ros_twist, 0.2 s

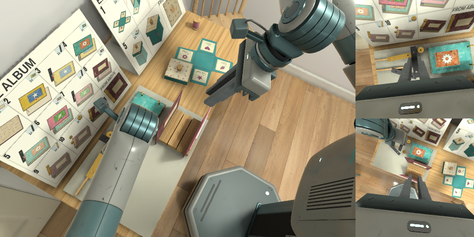R 450 -40 266, 30 16 -94, 29 -96 -7, 20. L 634 142 65, 34 3 -94, 7 -100 -1, 19. Base. Camera 433 277 732, 11 -42 -90, -86 -50 13

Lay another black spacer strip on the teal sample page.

right_twist: {linear: {x: 0.000, y: 0.000, z: 0.000}, angular: {x: 0.00, y: 0.00, z: 0.00}}
right_gripper: {position: 0.020}
left_twist: {linear: {x: 0.006, y: -0.231, z: 0.024}, angular: {x: 0.00, y: 0.00, z: 0.00}}
left_gripper: {position: 0.015}
cmd_vel: {linear: {x: 0.000, y: 0.000}, angular: {z: 0.00}}
